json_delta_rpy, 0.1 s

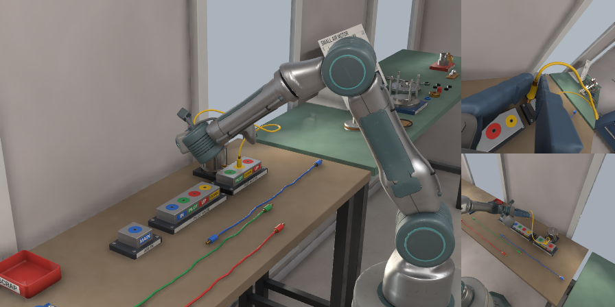R 618 -236 1065, 32 -91 -26, -87 -39 29, 11. Camera 169 1268 1664, 21 -90 -39, -97 -23 0

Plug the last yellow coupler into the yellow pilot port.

{"arm": {"position": {"x": 7.5, "y": 2.5, "z": 17.3}, "rotation": {"roll": 3.0, "pitch": 3.4, "yaw": 2.0}, "grip": 0.07}}
